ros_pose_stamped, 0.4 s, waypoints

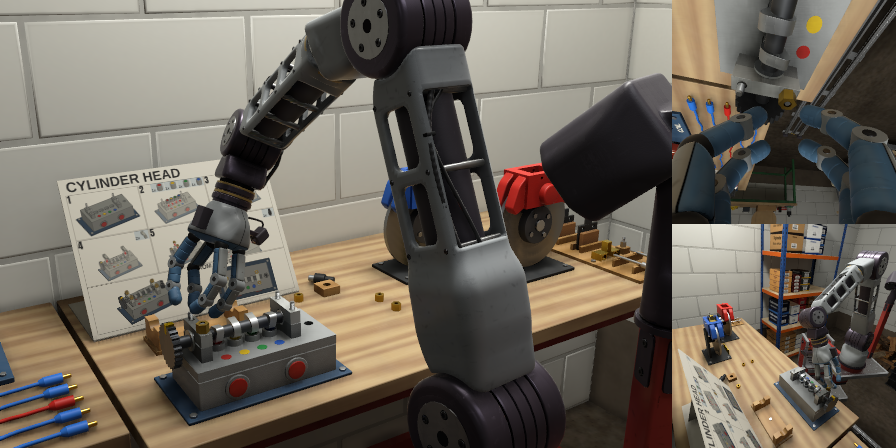R 642 -336 164, 36 32 -88, -67 74 -1, 29, tips 18 -22 146, 18 22 146, -18 22 146, -18 -22 146. Base. Camera 550 650 591, -11 -95 -30, -99 12 -1
pose: {position: {x: 0.6418, y: -0.3360, z: 0.1638}, orientation: {x: -0.352, y: 0.902, z: 0.086, w: 0.234}}
gripper: {position: 0.0289}
thumb: {thumb_x: 0.0184, thumb_y: -0.0225, thumb_z: 0.1461}
index: {index_x: 0.0184, index_y: 0.0225, index_z: 0.1462}
middle: {middle_x: -0.0184, middle_y: 0.0218, middle_z: 0.1464}
ring: {ring_x: -0.0184, ring_y: -0.0220, ring_z: 0.1462}
base: {forward: 0.0000, left: 0.0000, turn_left: 0.000}

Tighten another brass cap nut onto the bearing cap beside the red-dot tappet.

pose: {position: {x: 0.5918, y: -0.4317, z: 0.1779}, orientation: {x: -0.619, y: 0.745, z: 0.152, w: 0.195}}
gripper: {position: 0.0288}
thumb: {thumb_x: 0.0184, thumb_y: -0.0225, thumb_z: 0.1462}
index: {index_x: 0.0184, index_y: 0.0224, index_z: 0.1463}
middle: {middle_x: -0.0184, middle_y: 0.0212, middle_z: 0.1465}
ring: {ring_x: -0.0184, ring_y: -0.0216, ring_z: 0.1462}
base: {forward: 0.0000, left: 0.0001, turn_left: 0.000}
